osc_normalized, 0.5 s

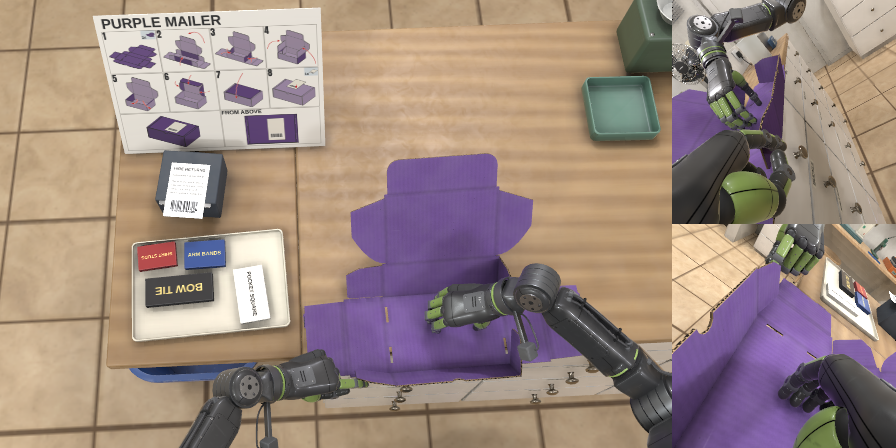R 475 9 917, -1 0 -100, 7 100 0, 60, tips 15 9 125, 21 83 125, 4 84 125, -13 85 122, -27 87 109. L 378 255 909, 6 -26 -96, -21 94 -26, 0, tips 33 -78 95, 30 -110 121, 6 -40 64, -10 -37 58, -22 -37 54. Base. Camera 157 265 2286, 37 -3 -93, -7 -100 0

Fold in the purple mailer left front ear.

[0.000, 0.003, 0.000, 0.000, 0.000, 0.000, -0.28, 0.001, 0.005, 0.006, 0.001, 0.009, -0.002, -0.007, 0.009, 0.006, 0.000, 0.000, 0.000, 0.000, 0.000, 0.000, 0.302, -0.197, 0.112, -0.002, 0.001, -0.005, 1.00, 0.000, 0.000, 0.000, -0.006, 0.001, 0.000, 0.000, 0.000, 0.000, 0.000, 0.000, 0.000, 0.000, 0.000, 0.000, 0.000, 0.000, 0.000]
